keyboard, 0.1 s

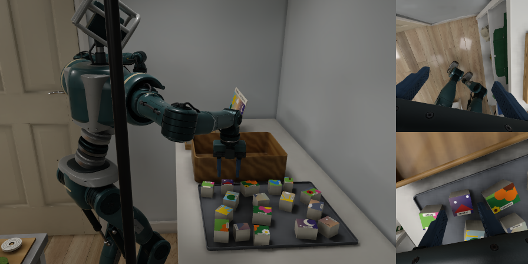R 115 550 1038, 1 100 0, 100 -1 -4, 54. L -291 439 1650, 0 100 -1, 94 0 -35, 110. Base. Camera 630, 0 35 94, 100 -1 0

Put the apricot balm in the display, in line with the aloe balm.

R> f4
